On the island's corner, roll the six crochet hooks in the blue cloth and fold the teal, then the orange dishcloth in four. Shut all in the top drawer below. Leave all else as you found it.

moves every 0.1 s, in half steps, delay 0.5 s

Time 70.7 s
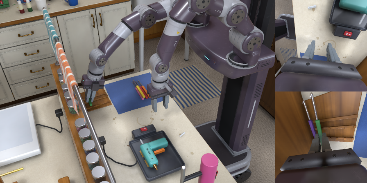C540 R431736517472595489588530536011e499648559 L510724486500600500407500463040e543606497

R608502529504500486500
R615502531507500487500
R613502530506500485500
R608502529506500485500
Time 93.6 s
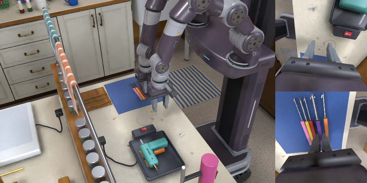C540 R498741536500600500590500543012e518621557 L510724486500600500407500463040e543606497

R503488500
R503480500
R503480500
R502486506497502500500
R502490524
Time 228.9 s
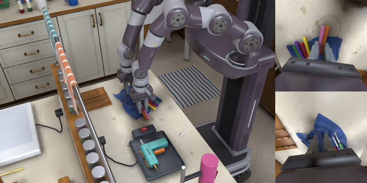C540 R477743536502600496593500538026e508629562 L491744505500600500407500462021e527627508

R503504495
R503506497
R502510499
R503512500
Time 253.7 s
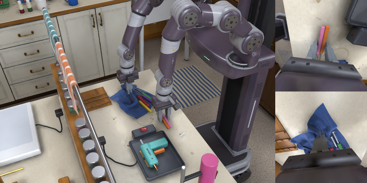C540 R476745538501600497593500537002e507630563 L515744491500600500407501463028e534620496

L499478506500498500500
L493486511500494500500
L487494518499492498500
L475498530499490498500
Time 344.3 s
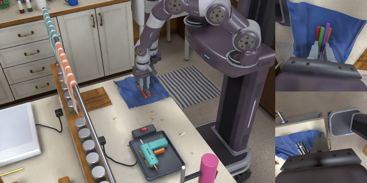C540 R505743574499600500593501537002e516617580 L494741543500600500407500463022e530625533

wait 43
L502498499500500500510
hold
L502498499500500500507
hold
hold
hold
hold
hold
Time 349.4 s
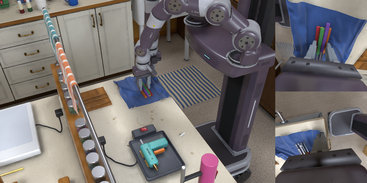C540 R505743574499600500593501537002e516617580 L494741543500600500407500463032e530625533

L503488500
L503478500
L503476500500498500500
L504480499
L503484497
L506490498500500500497
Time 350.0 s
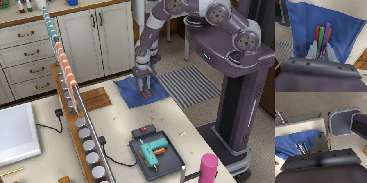C540 R505743574499600500593501537002e516617580 L494741543500600500407500463029e530624533

L518494493
L533496487
L551498477
L569498471500500500497
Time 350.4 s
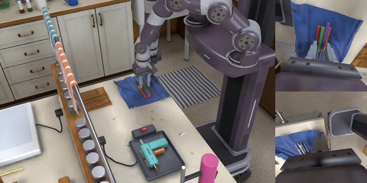C540 R505743574499600500593501537002e516617580 L495736543500600500407500462029e532621532

L575498468
L573498470
L561498474
L549498481
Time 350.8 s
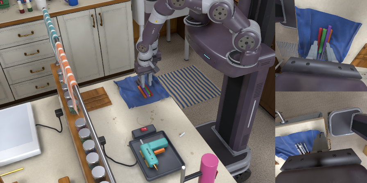C540 R505743574499600500593501537002e516617580 L499735541500600500407500462026e534618531

L532502489
Re501500502 L519506495500500500497e493500501
L510510497
L509514498
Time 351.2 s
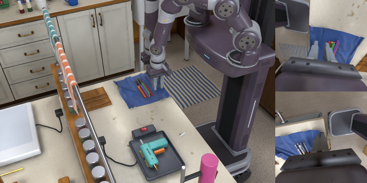C540 R505743574499600500593501537002e516617580 L512735535499600500407499462023e538614529

L507518499
L507518499
L504510499
hold
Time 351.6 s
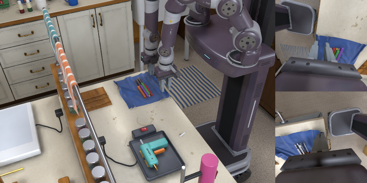C540 R505743574499600500593501537002e516617580 L520736532499600500407500462020e538612528

hold
L503504500
L504508502500500500497
L506510501
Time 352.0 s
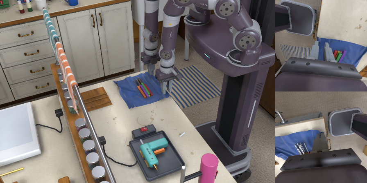C540 R505743574499600500593501537002e516617580 L521740532500600500407500462020e536615528

L506508501
L504508502500500500500
L504508502
hold
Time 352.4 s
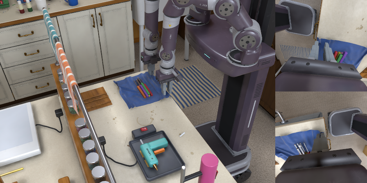C540 R505743574499600500593501537002e516617580 L521741532500600500407500462018e536616529

hold
L503500500
hold
hold
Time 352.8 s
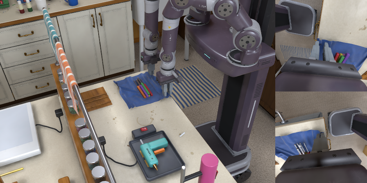C540 R505743574499600500593501537002e516617580 L522743533500600500407500462017e535618529

hold
L502500499
L502502499
L503502500
L503502500
hold
L502502499
hold
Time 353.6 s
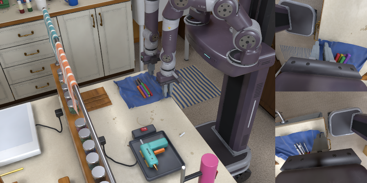C540 R505743574499600500593501537002e516617580 L522744533500600500407500462017e535619529

hold
hold
L502502499500500500496
hold
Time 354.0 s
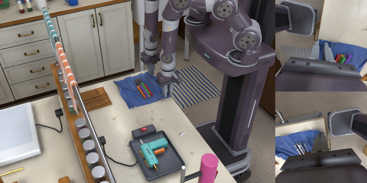C540 R505743574499600500593501537002e516617580 L522745533500600500407500462017e535619529

L500500500
hold
L500502500500500500497
hold
L499502498
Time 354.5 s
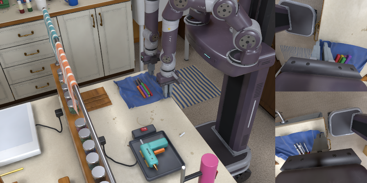C540 R505743574499600500593501537002e516617580 L522745533500600500407500462013e534619529

hold
L500500500501500502497
L502500499501500502507
L500502497500500500497
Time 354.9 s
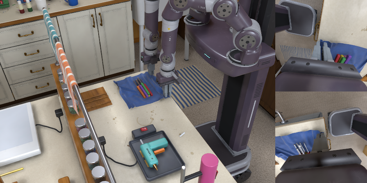C540 R505743574499600500593501537002e516617580 L522745533501600500407500462011e534620529

L499502498500500500497
L500502500500500500505
hold
L500500500500502500497
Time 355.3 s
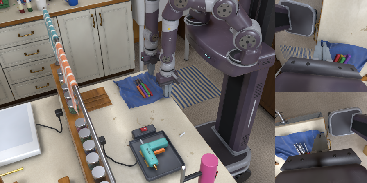C540 R505743574499600500593501537002e516617580 L522745532500600500407500462008e534619529

hold
L502502499500500503505
L502502499
L502502499500500500497
